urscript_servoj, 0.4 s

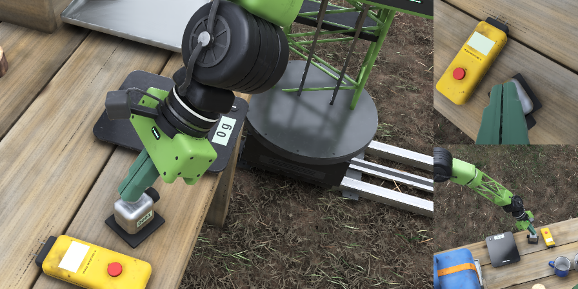R joints 9 44 98 -67 21 -84, 985 -225 917, 41 -41 -82, -70 -71 0, 0. Torso joints 600. Camera 1288 -51 1433, -64 -13 -76, -30 95 8
servoj([0.1530, 0.7666, 1.7026, -1.1763, 0.3748, -1.4598])
rq_move(255)
set_torso([0.600])

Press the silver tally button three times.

rq_move(254)
